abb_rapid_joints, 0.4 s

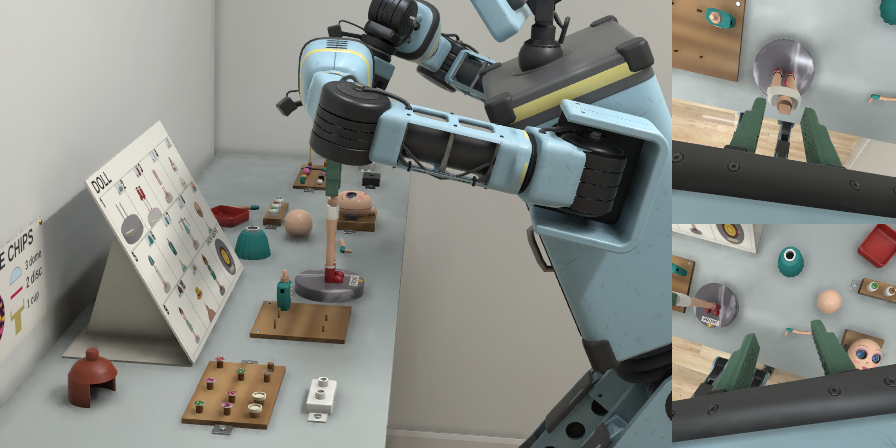R joints 121 59 -64 128 -85 94 -139, 435 -220 258, 36 20 -91, 48 -88 0, 56. L joints 127 13 -84 99 -79 96 -92, 433 -3 186, 1 0 -100, 2 -100 0, 38. Torso joints 410. Base. Camera 274 1758 657, 8 -95 -29, -99 -10 4
T_ROB_R: MoveAbsJ [121.3,58.8,-63.5,127.9,-85.1,94.2,-138.8], vmax, fine, tool0;
T_ROB_R: g_MoveTo 56.0;
T_ROB_L: MoveAbsJ [127.0,13.5,-84.5,99.5,-78.9,96.1,-91.6], vmax, fine, tool0;
T_ROB_L: g_MoveTo 38.5;
Set_torso [409.7];
Set_base [0.0,0.0,0.0];

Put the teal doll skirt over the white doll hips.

T_ROB_R: MoveAbsJ [116.4,48.5,-72.6,115.8,-95.7,92.3,-135.5], vmax, fine, tool0;
T_ROB_R: g_MoveTo 42.0;
T_ROB_L: MoveAbsJ [130.3,25.5,-78.9,110.1,-78.7,98.5,-100.9], vmax, fine, tool0;
T_ROB_L: g_MoveTo 79.7;
Set_torso [411.2];
